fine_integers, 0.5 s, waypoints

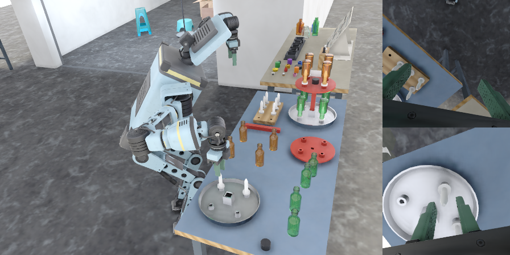R 196 -590 116, 1 0 -100, 59 81 0, 32. L 408 142 292, 0 0 -100, 0 100 0, 110. Base. Camera 69 -1599 995, 3 84 -54, 99 -10 -11
19612,-58962,11642,9717,29800,-14,3250,40802,14203,29202,11,-31410,1,11000,0,0,0

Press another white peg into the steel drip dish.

25956,-50657,15552,7412,30463,60,3250,40819,14213,29219,13,-31412,10,11000,1,-1,1
